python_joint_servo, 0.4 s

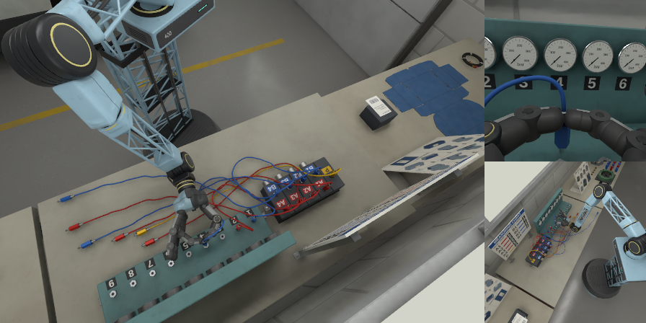R joints 66 76 24 106 -23 -81 68, 680 -544 136, 82 -58 -1, -58 -82 0, 0, tips 0 -14 158, 30 99 175, 0 9 161, -30 99 174. Torso joints 724. Base. Camera 796 -588 907, -19 40 -89, 84 54 6
arm.servo_j([1.148, 1.334, 0.416, 1.845, -0.395, -1.414, 1.192])
arm.gripper.move(0.000)
arm.move_thumb(0.000, -0.014, 0.158)
arm.move_index(0.030, 0.099, 0.175)
arm.move_middle(0.000, 0.009, 0.161)
arm.move_ring(-0.030, 0.099, 0.174)
torso.move(0.724)
base.move(0.000, 0.000, 0.000)

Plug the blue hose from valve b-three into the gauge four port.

arm.servo_j([1.147, 1.341, 0.414, 1.838, -0.398, -1.411, 1.193])
arm.move_thumb(0.000, -0.001, 0.151)
arm.move_index(0.030, 0.090, 0.178)
arm.move_middle(0.000, -0.011, 0.148)
arm.move_ring(-0.030, 0.091, 0.178)
